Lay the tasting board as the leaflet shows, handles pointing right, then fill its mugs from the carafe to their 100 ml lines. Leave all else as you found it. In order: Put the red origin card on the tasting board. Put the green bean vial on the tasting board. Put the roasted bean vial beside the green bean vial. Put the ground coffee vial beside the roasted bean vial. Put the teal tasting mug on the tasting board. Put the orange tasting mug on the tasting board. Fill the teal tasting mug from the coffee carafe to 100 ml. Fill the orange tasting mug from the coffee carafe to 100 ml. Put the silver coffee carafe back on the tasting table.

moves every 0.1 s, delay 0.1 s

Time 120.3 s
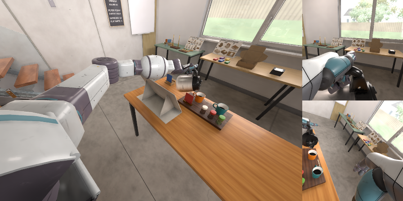C542 R674548328500600500524500597119t521486652i530630654m506630654e633486194 L591607442563577500470525408000t570377596i532450573m507447568e444557370 E539541

Le500497501
Le500496501
Le500496500
Le500496500
Le500496500
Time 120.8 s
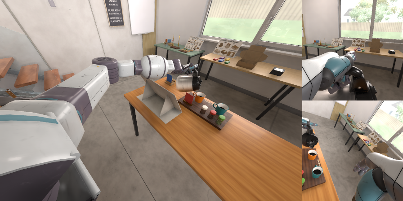C542 R674549328500600500524500597119t521486652i530630654m506630654e633486194 L591607442563577500470525408000t570377596i532450573m507447568e444557371 E539541

Le500497501
Le500496501
Le500496500
Le500496500
Le500496500
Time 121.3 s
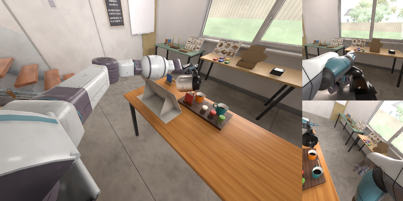C542 R674549328500600500524500597119t521486652i530630654m506630654e634486194 L591607442563577500470525408000t570377596i532450573m507447568e444557371 E539541

Le500497501
Le500496501
Le500496500
Le500496500
Le500496500
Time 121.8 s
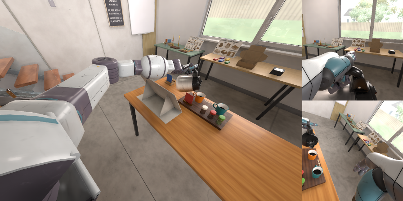C542 R674548328500600500524500597119t521486652i530630654m506630654e633486194 L591607442563577500470525408000t570377596i532450573m507447568e444557371 E539541

Le500497501
Le500496501
Le499496500
Le500496500
Le500496500
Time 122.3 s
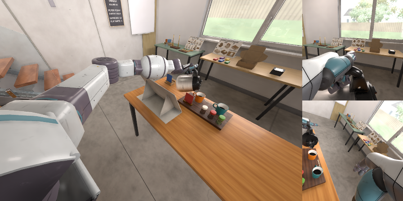C542 R674548328500600500524500597119t521486652i530630654m506630654e633486194 L591607441563577500470524408000t570377596i532450573m507447568e444557371 E539541

Le499496500
Le501496501
Le499496500
L499492498e501495501
L499483495499500500500e497491501
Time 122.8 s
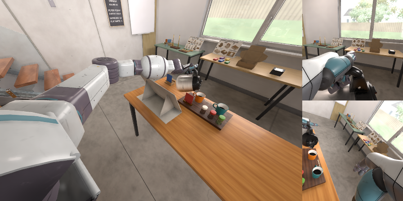C542 R674549328500600500524500597119t521486652i530630654m506630654e634487194 L591607441563577500470524408000t570377596i532450573m507447568e444557371 E539541

L498469493498500498500e493486501
L498454489498500497500e489480501
L498445486497501496500e488476501
L498441485496501496500e489475501
L498440486496501495500e488476500
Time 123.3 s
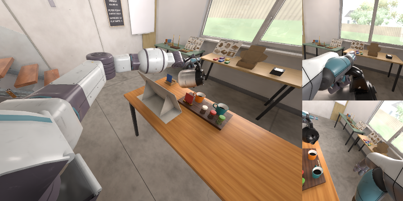C542 R674549328500600500524500597119t521486652i530630654m506630654e634487194 L591587437569572496471522407000t570377596i532450573m507447568e439550371 E539541

L499440484496501495500e488478499
L498444481495501494500e488481499
L499452472493502491500e485489498
L500461462490502488500e482498497
L501477455489503486500e482509497
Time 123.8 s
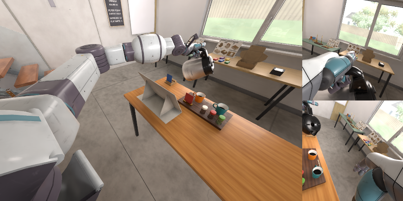C542 R674549328500600500524500597119t521486652i530630654m506630654e634487194 L592562425579560487473516405000t570377596i532450574m507447568e432544370 E539541

L502489451488503485500e481518496
L502499450488503485500e484526496
L503500450488503484500e486532495
L504502449488503484500e490537494
L505504447487503484500e493543492
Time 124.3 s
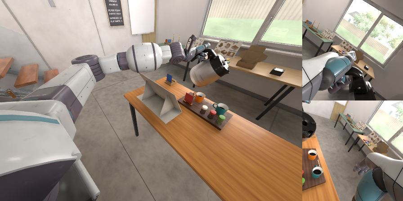C542 R674548328500600500524500597119t521486652i530630654m506630654e634487194 L593559400591533475472504404000t570377596i532450574m507447568e424558368 E539541

L507502444488504485500e498546491
L508503442489504486500e503550489
L509503442490503488500e507549488
L510502442491503490500e511546488
L511502442493503491500e515544487
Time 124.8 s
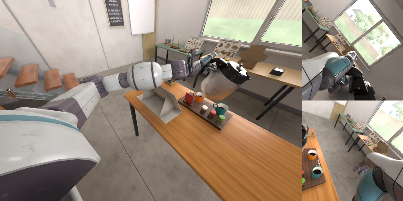C542 R674549328500600500524500597119t521486652i530630654m506630654e634487194 L597560371594508467467494406000t570377596i532450574m507447568e426582363 E539541

L512504442493503492500e519544486
L513502442493503492500e522544484
L513505443493503493500e524546481
L513514445494503493500
L511525451494503494500e521563462
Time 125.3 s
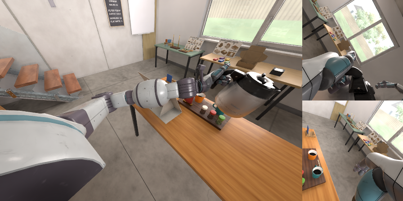C542 R674549328500600500524500597119t521486652i530630654m506630654e634487194 L602564343592494462462489408000t570377596i532450574m507447568e436605354 E539541

L509538462495502495500e513561458
L506547472e504552460
L504552480498501498500e497542463
L503554484e494538463
L503553487e494534463
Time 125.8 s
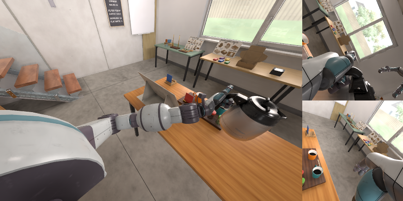C542 R674549328500600500524500597119t521486652i530630654m506630654e634487194 L605588329591489461459487409000t570377596i532450574m507447568e438629335 E539541

L503554486e495533462
L503554486498501499500e496532460
L503550486e497529461
L503539489e499522468
L501526493498500498500e500515476
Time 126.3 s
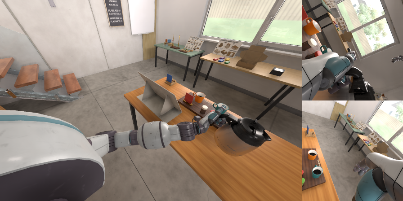C542 R674549328500600500524500597119t521486652i530630654m506630654e633487194 L606614323591489460458487410000t570377596i532450574m507447568e435643317 E539541

L500511496e500508487
Le500503495
L500497499497500499500e501500500
Le501500500
hold
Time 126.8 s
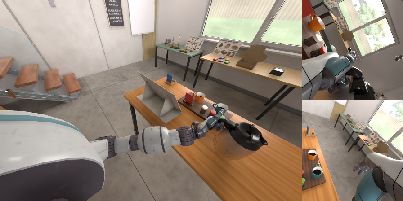C542 R674549328500600500524500597119t521486652i530630654m506630654e634487194 L606618322591487460458486410000t570377596i532450574m507447568e435645314 E539541

hold
L500497499499500499500
hold
L500499499
L501506499500500496500
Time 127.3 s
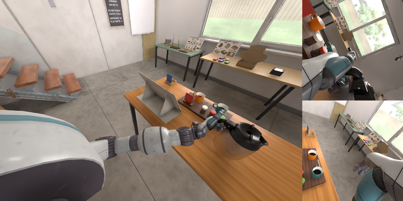C542 R674549328500600500524500597119t521486652i530630654m506630654e634487194 L607618322590486460458487410000t570377596i532450574m507447568e436645313 E539541

L501515498500500494500
L500521498
L499518500
L496515503
L495513504
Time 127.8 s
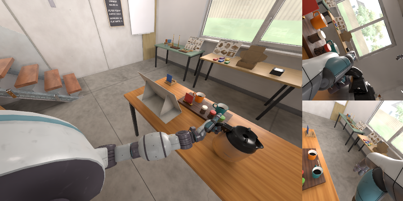C542 R674549328500600500524500597119t521486652i530630654m506630654e633487194 L606627323590482459457490410000t570377596i532450574m507447568e436651302 E539541

L494511505499500499500
L495512504
L496509503
Lt502500500
Lt506502501
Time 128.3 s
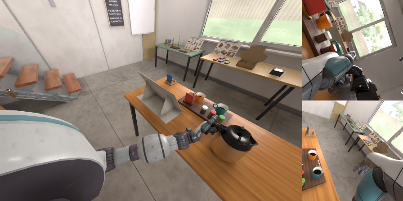C542 R674549328500600500524500597119t521486652i530630654m506630654e634487194 L605631325589481460457489410000t571377596i533450573m507447568e435652299 E539541

Lt509503502
Lt510504502
Li501503505m501502508
Li502502507m501502509
Li503501509m502501509
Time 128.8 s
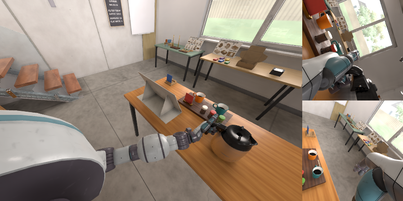C542 R674549328500600500524500597119t521486652i530630654m506630654e634487194 L604631324589481459457489410000t583382598i534452577m508449574e435652299 E539541

L501500499i502500509m501500510
Li501501507m500500510
Li499504503m499502506
Li497506499m499504503
Li496508496m500505502
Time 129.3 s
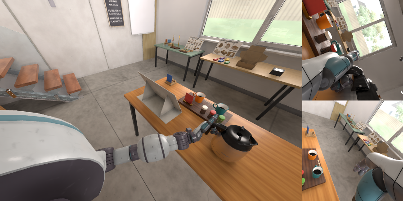C542 R674548328500600500524500597119t521486652i530630654m506630654e634487194 L604631324589481459457489410000t583382598i534456586m508451586e435652299 E539541

Li495507496m500505502
Li496507497m500505502
L500502499501500501500i499504502m500504503
Li503501508m499503505
Li504498513m499501507
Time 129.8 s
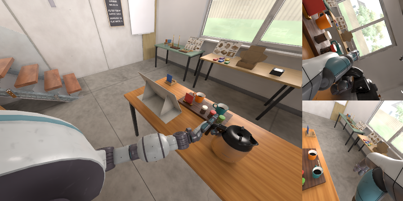C542 R674548328500600500524500597119t521486652i530630654m506630654e634487194 L604631325589482459457490410000t583382598i531465586m508459589e434652301 E539541

Li502483506m499484503
L501501500i500470507m500470510
L499500502i499466515m500463519
L497500504i500474521m500471527
L496500504i501469525m500482524
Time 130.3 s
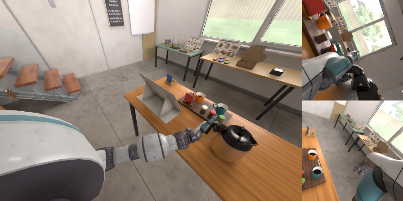C542 R674548328500600500524500597119t521486652i530630654m506630654e634487194 L603632325590482459457490410000t583382598i532425612m507418617e434652301 E539541

L496500504i501477521m500476524
L495500504i501479513m500481514
L494500505i500489506m500486507
L493499506m500494503
L489498510
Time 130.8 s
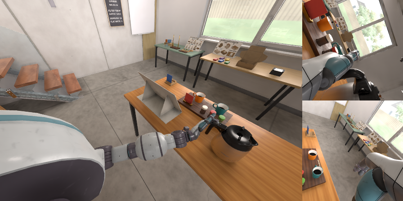C542 R674548328500600500524500597119t521486652i530630654m506630654e634487194 L601631327590482459457490410000t583382598i533400630m507396636e431651302 E539541

L484496514
L478490518
L475483521
L476478521
L480478518
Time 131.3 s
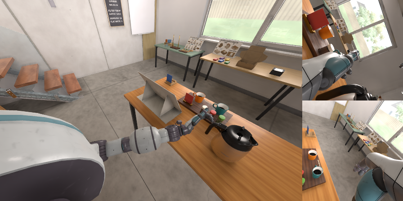C542 R674548328500600500524500597119t521486652i530630654m506630654e634487194 L591625337590482459457490410000t583382598i533399630m507395637e421644310 E539541

R500500500 L488485510
L495494504
hold
hold
hold
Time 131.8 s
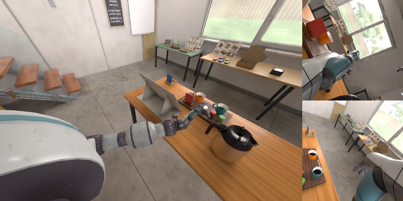C542 R674548328500600500524500597119t521486652i530630654m506630654e634487194 L588622339590482459457490410000t583382598i533399630m507395637e418641313 E539541

hold
hold
L500501501
hold
L500501501
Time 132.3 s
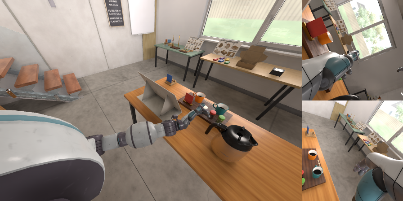C542 R674548328500600500524500597119t521486652i530630654m506630654e634487194 L588622340590482459457490410000t583382598i533399630m507395637e418641313 E539541

hold
hold
hold
L495488502
L488476505
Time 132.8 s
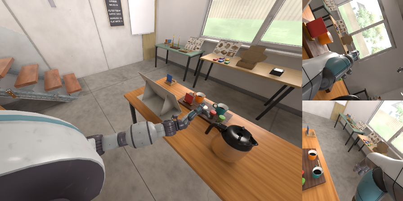C542 R674548328500600500524500597119t521486652i530630654m506630654e634487194 L587621340590482459457490410000t583382598i533399630m507395637e418641314 E539541

L482464508
L480460508
L479456509
L479457509
L479458509
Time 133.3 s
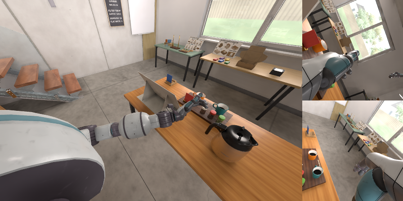C542 R674548328500600500524500597119t521486652i530630654m506630654e634487194 L577601344590482459457489410000t583382598i533399630m507395637e408629325 E539541

L480458509
L483462508
L486471505e488484509
L492483503e494494502
Le498499500
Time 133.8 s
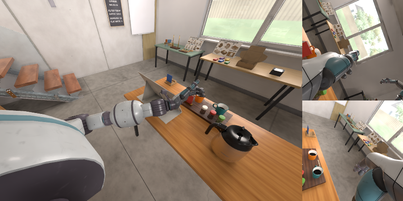C542 R674548328500600500524500597119t521486652i530630654m506630654e634487194 L570585348590483459457489410000t583382598i533399630m507395637e400618332 E539541

hold
hold
hold
hold
hold
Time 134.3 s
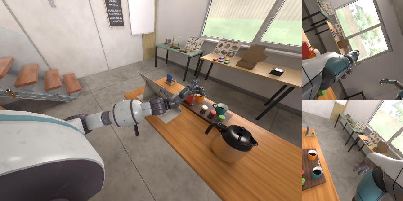C542 R674548328500600500524500597119t521486652i530630654m506630654e634487194 L570584348590482459457490410000t583382598i533399630m507395637e400618332 E539541

hold
hold
hold
hold
hold
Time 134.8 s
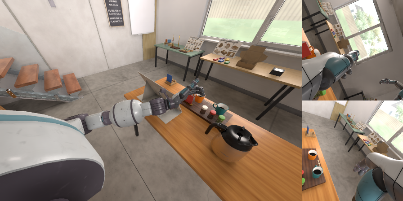C542 R674548328500600500524500597119t521486652i530630654m506630654e634487194 L570584348590482459457490410000t583382598i533399630m507395637e400618332 E539541

hold
hold
hold
hold
hold
